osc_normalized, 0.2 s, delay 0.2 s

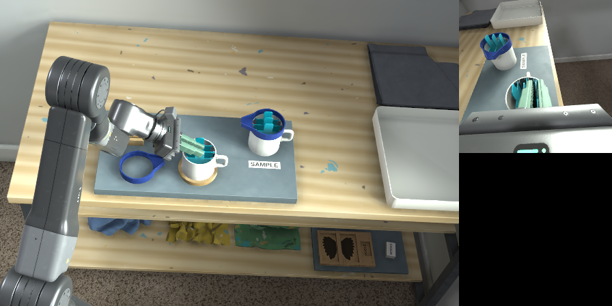R 638 -53 147, 41 -73 -54, -88 -48 0, 9. Base. Camera -317 -524 1512, 57 23 -79, 47 -88 9

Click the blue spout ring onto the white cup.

[-0.067, 0.151, 0.056, 0.201, 0.172, 0.082, -0.07, 0.000, 0.000, 0.000]
